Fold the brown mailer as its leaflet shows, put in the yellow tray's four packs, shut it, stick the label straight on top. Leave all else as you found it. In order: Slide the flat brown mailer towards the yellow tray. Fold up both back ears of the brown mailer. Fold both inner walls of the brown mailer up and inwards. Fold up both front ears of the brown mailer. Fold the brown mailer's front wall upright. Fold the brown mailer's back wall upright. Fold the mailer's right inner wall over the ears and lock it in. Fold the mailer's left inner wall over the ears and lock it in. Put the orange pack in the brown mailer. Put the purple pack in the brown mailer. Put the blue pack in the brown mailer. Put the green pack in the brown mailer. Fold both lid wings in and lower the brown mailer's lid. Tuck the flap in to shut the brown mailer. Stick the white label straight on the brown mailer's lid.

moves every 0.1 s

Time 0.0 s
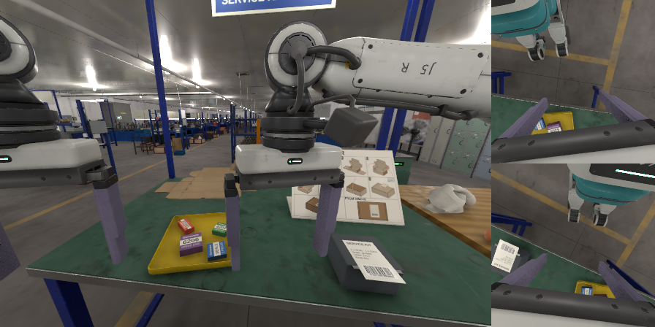C516 R514555298500600500402500482128e586500283 L437553294500600500402500482128e390499236 E489516

hold
R500498500 L500498500
R500493500e500493500 L500493500e500493500
R500486500e500485500 L500486500e500485500
R500480500e500480500 L500480500e500480500
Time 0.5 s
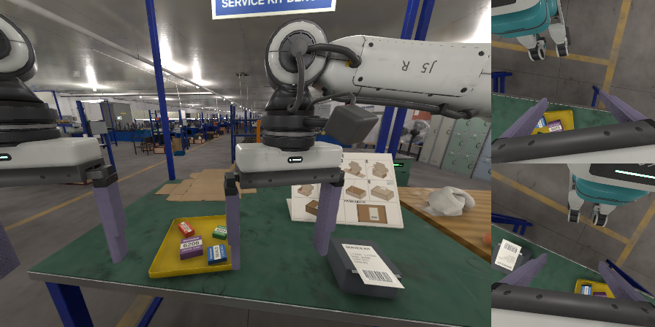C516 R514554298500600500402500482128e586501283 L437552294500600500402500482128e390500236 E489516

R500475500e499478499 L500475500e501479500
R500475500e499479499 L500475500e501479500
R500479500e500481500 L500479500e500480500
R500481500e500481501 L500481500e500481500
R500482500e500481500 L500482500e500481500
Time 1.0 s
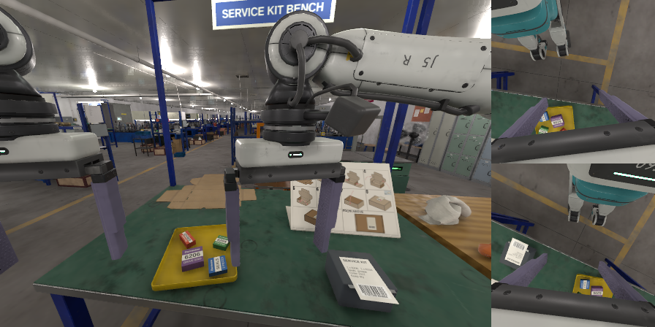C516 R514553298500600500402500482128e586501282 L437551294500600500402500482128e391500236 E489516

R500482500e500481500 L500482500e500481500
R500482500e500481500 L500482500e500481500
R500481500e500481500 L500481500e500481500
R500481500e500481500 L500481500e500481500
R500481500e500481500 L500482500e500481500
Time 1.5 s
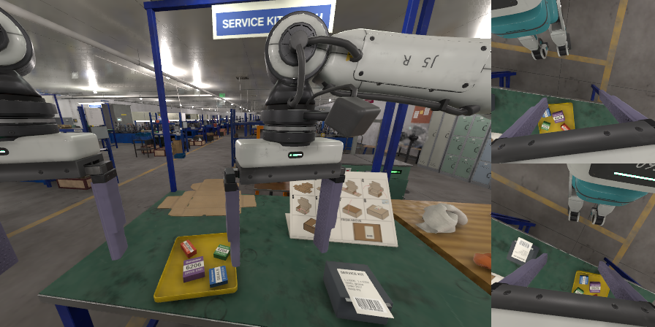C516 R514553298500600500402500482128e586501282 L437551294500600500402500482128e391500236 E489516

R500484500e501482501 L500484500e499482500
R500490500e501484501 L500489500e498484500
R500496500
hold
hold
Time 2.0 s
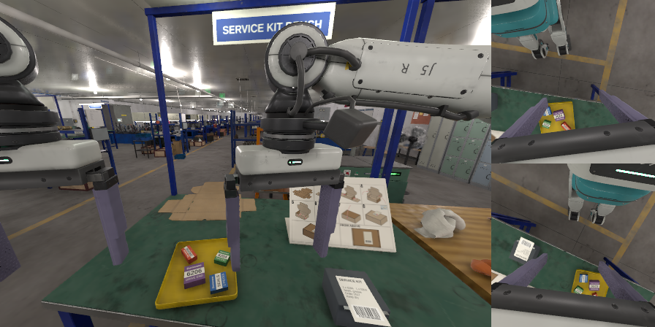C516 R514555298500600500402500482128e586500282 L436553294500600500402500482128e390499236 E489516

hold
hold
R501506506501514500462
R503513512502529501500
R504516513503534501500
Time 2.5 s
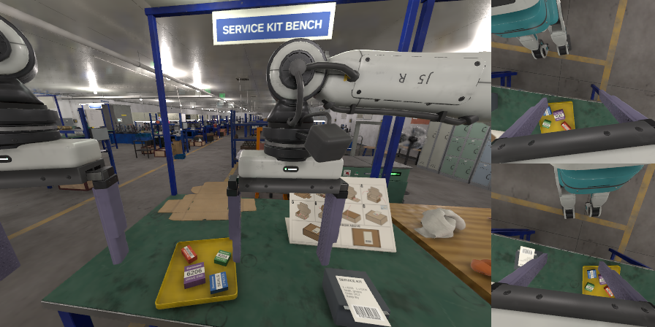C516 R515558302500600502401499511124e587500282 L437553294500600500402500482128e390499236 E489516

R505516513503534502500e505496494
R504515513503533502500e505495494
R504515513503533502500e503497495
R504516513502534503500e503498496
R504515513502534503500e503498496
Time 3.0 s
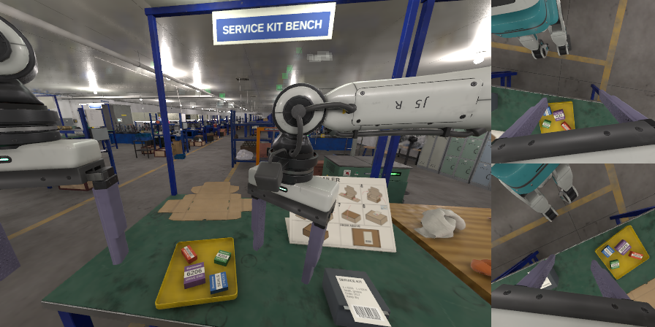C516 R517567309498600507428494569090e589499280 L437553294500600500402500482128e390499236 E489516

R504515512502533503500e501498497
R504515512503533504500e501498497
R504515513503533504500e501497497
R504515513502533505500e499497498
R503515513502533505500
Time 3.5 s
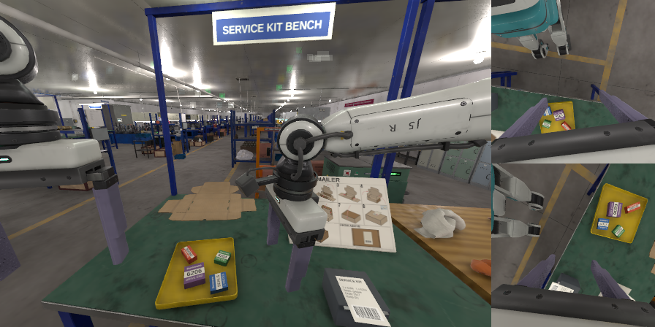C516 R519575315498599512478487597090e589497278 L437553294500600500402500482128e390499236 E489516

R504515513502533505500
R504515513502533505500e502506504
R504515513502533506500e503508506
R504516513502533507500e505510507
R504515512502533507500e504510507
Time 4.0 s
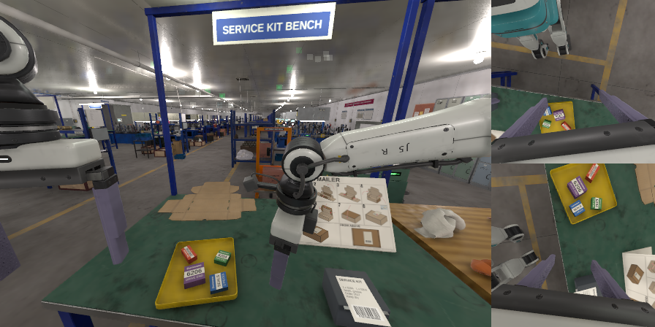C516 R522585323496598518548486587090e590500280 L437553294500600500402500482128e390499236 E489516

R504515512501533507500e505512508
R504515513501533507500e504511508
R504515514502533507500e505513509
R504515513502533508500e505514508
R504515512502533509500e506515507
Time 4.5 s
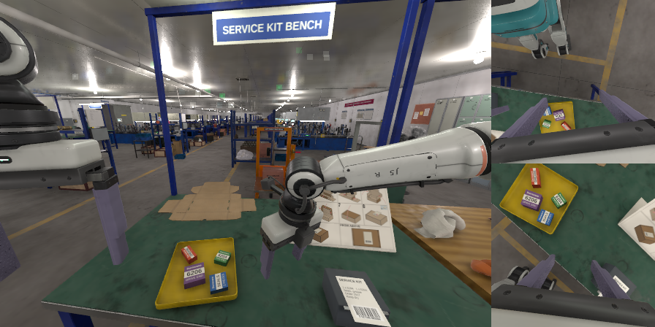C516 R524594330496597523592495540090e593507285 L437553294500600500402500482128e390499236 E489516

R504514512501531508500e504512506
R502509508501519505500
hold
hold
hold
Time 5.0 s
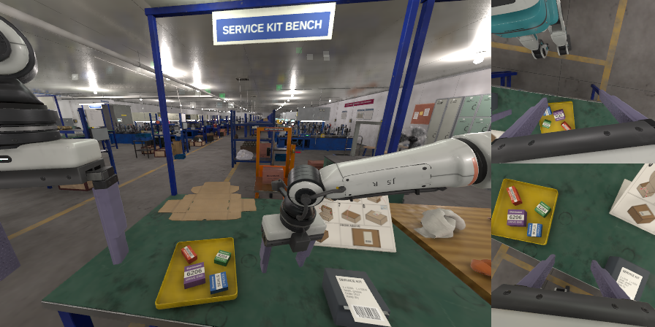C516 R525597333495597526598500518090e594510287 L437553294500600500402500482128e390499236 E489516

hold
L499501500
L497503500500501502500
L493506499500502504500
L490509499500502505500
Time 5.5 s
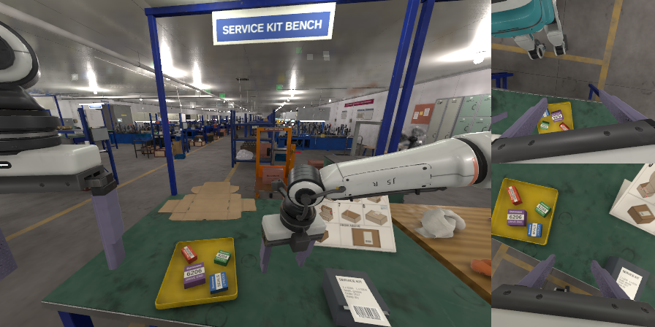C516 R525597333495597526598500518090e594510287 L434555293496600500401496484128e390499236 E489516

L487511498501503507500
L484513498501504509500
L481515498501505510500
L478517497501506511500
L476518497501507513500
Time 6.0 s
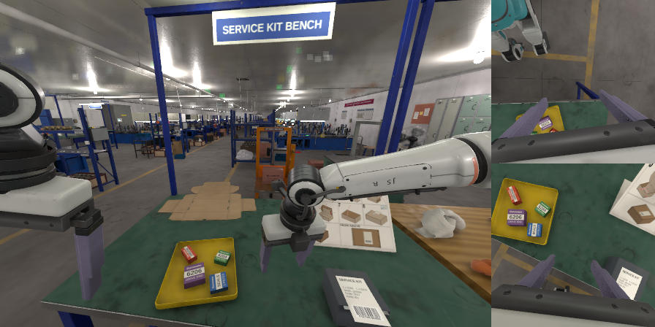C516 R525597333495597526598500518090e594510287 L424563292477597504403478493128e388501235 E489516

L474518497501509515500e494507500
L473517496501510516500e493508500
L473516497502511516500
L474515498502513517500
L476514499503515517500
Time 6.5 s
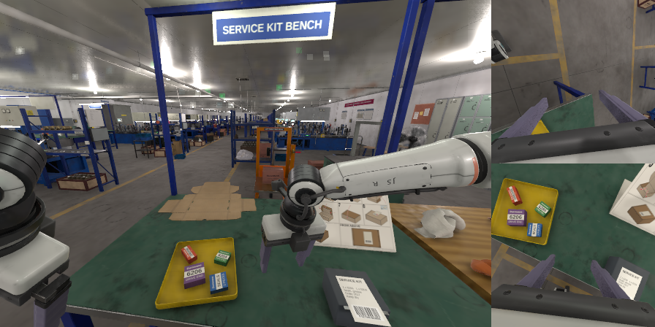C516 R525597333495597526598500518090e594510287 L409572291450585516415448512128e385504234 E489516

L481513504505516515500e491510497
L491511514509515511500e490511499
L504508529516514503500e492513500
L519504547522513494500
L531497560527512485500
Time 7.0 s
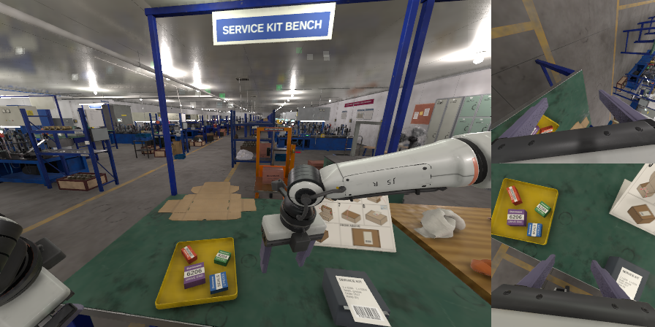C516 R525597333495597526598500518090e594510287 L411577307454572552423439516128e380511234 E489516

L540487566529511479500
L544477565529512476500e491517501
L545469559528514476500e491516498
L545463550527516477500e491518498
L544458541525518478500e490519497
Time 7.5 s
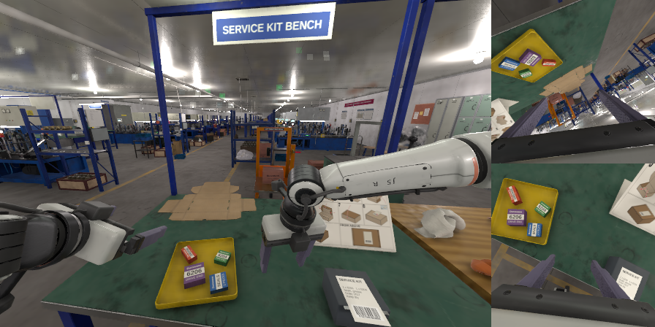C516 R525597333495597526598500518090e594510287 L436562338500545590406470515128e375520235 E489516

L543455531522520481500e491518497
L541454522520522485500e493517498
L538454514518523489500e495515499
L536458505516523493500e495513499
L536463496515525497500e497512501
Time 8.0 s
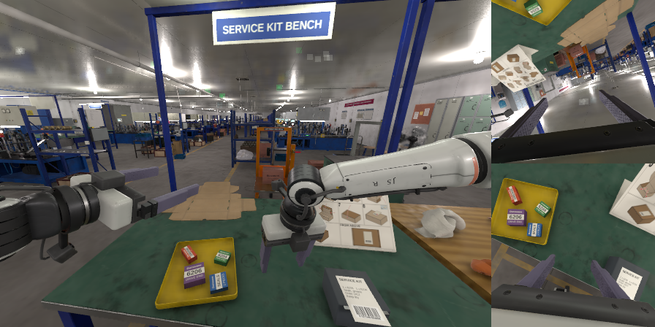C516 R525597333495597526598500518090e594510287 L458538346546510588414480547128e372527235 E489516

L539471487516527503500e498510503
L544483476516528510500
L550498465517530518500
L550513457518531523500e503507511
L544527453518530527500e504506512
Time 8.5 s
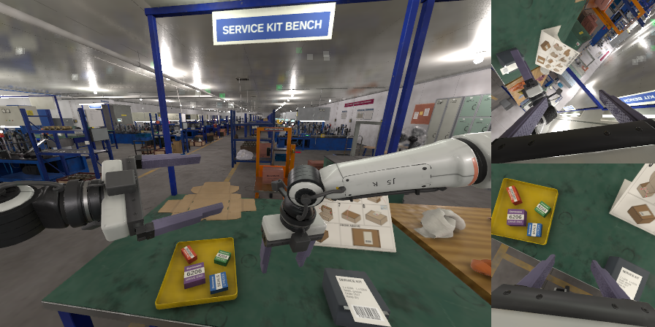C516 R525597333495597526598500518090e594510287 L484537328585509552462441572128e373531239 E489516

L533539455517528529500e504505512
L521548459515526529500e505506513
L508553465513524530500e504505511
L497555472512522530500e505503511
L487555479511519530500e505502510
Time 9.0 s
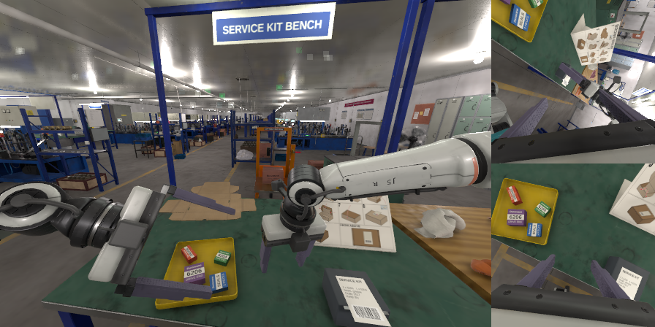C516 R525597333495597526598500518090e594510287 L489565308585550518534422553128e375534245 E489516

L478553486510517530500e505503510
L471548493509514529500e505505510
L466542499508512528500e504505509
L463536504508510527500e505503509
L461530508507507526500e505504509
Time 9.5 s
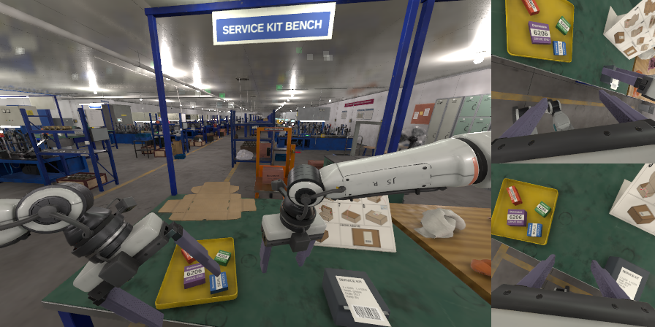C516 R525597333495597526598500518090e594510287 L471589307551585513580447527128e378536250 E489516

L461525510506505524500e504503507
L461518511506504522500e504502506
L463513511505503520500e504503506
L467509511504502518500e504502506
L470506510504501516500e504503506
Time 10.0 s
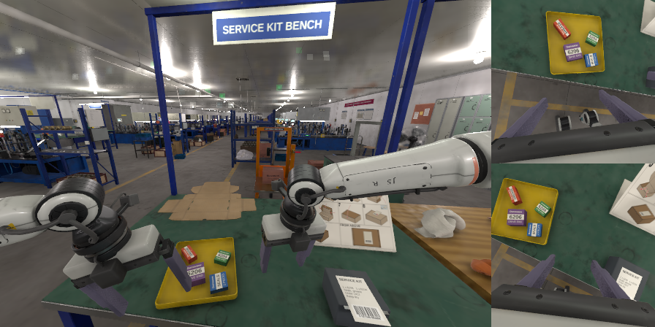C516 R525597333495597526598500518090e594510286 L451596313517597520596480518128e380538253 E489516

L473503509504500514500e503504505
L476501508503500512500e503502504
L481500507502500510500e502501503
L485499505502499508500e502502503
L489499504502499506500
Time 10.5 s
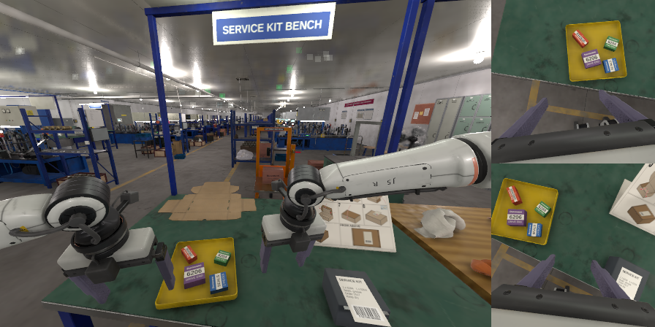C516 R525597333495597526598500518090e594510287 L440597317498597525598498518128e381540255 E489516

L493500502501500504500
hold
hold
hold
E504510
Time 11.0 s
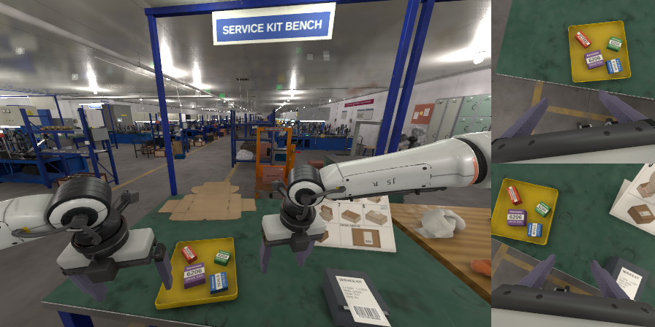C516 R525597333495597526598500518090e594510287 L439597318495597525598500517128e382540256 E489516

E513536
E524567
E532591
E534597
E528582
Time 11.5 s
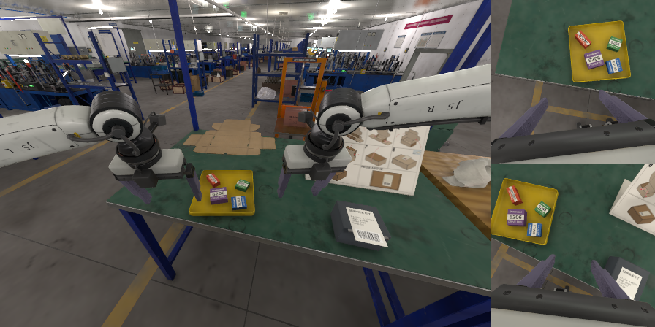C539 R540586330499597526600500504090e602500275 L452586327499597526600500504128e387529273 E497538

E518551
hold
hold
hold
hold
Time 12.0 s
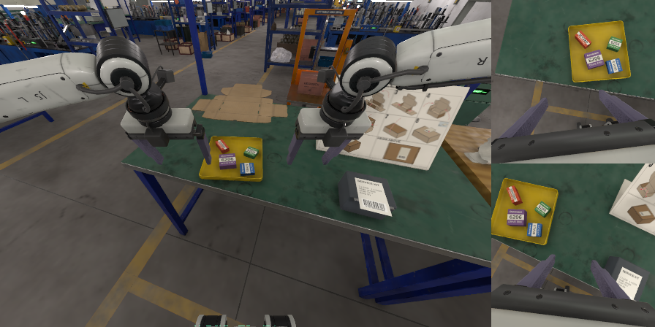C546 R544583330500597526600500500090e604496272 L457583330500597526600500499128e389526279 E500546

hold
hold
B500500501
B500500508
B500500521
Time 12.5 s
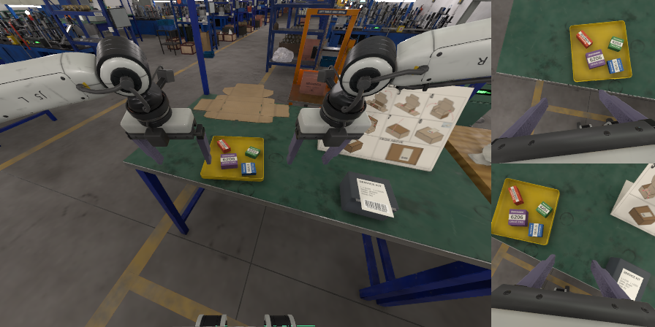C546 R544583330500597526600500500090e604496271 L457583330500597526600500499128e390526280 E500546

R499500500 L499500500 B500500535
R498500500 B500500547
L499500500 B500500557
L499500500 B500500565
B500500570
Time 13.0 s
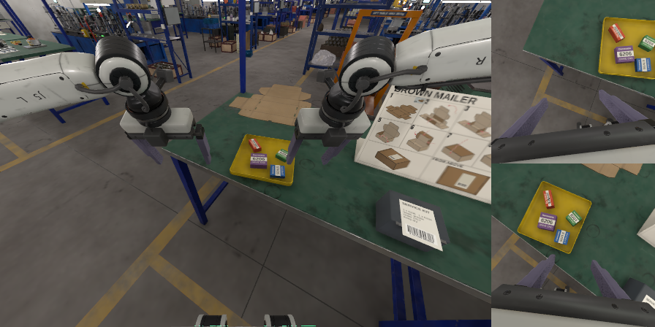C546 R544583330500597526600500500090e605496269 L456583330500597526600500499128e391526282 E500546

R499500500 L499500499500499500500 B500500572
B500500571
B500500567
B500500561
B500500552
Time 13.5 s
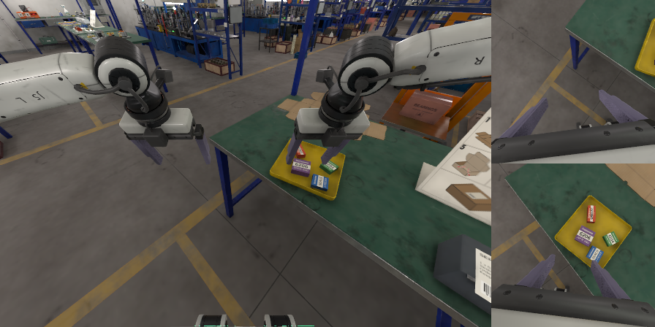C546 R544583330500597526600500500090e603496272 L456583330500597526600500500128e389526279 E500546

R501500500 L501500500 B500500542
B500500529
L501500501 B500500515
R502500500 L502500501500501500500 B503500504
B512500499
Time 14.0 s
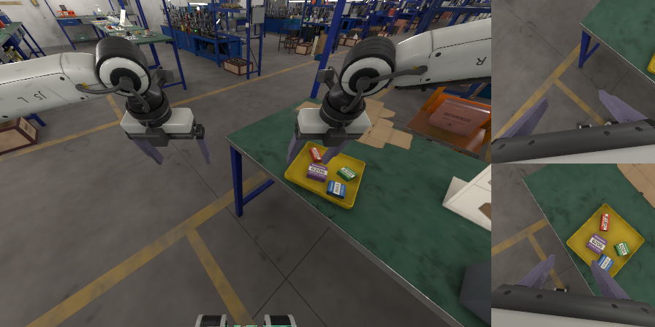C546 R544583330500597526600500500090e603497272 L457583330500596526600500499128e389526279 E500546

B525500498
B538500499
B549500500
B556500500
R500500500 B559500499
